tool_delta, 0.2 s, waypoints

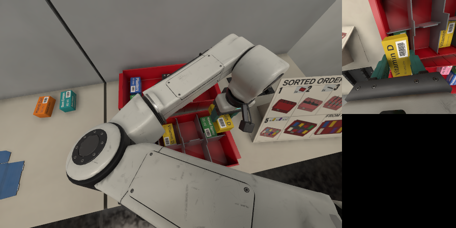R 181 437 198, 0 100 0, -98 0 -20, 50. Base. Head -24 65. Camera 1414, 0 90 43, 100 0 0

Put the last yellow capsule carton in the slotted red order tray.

R557505502500501500492
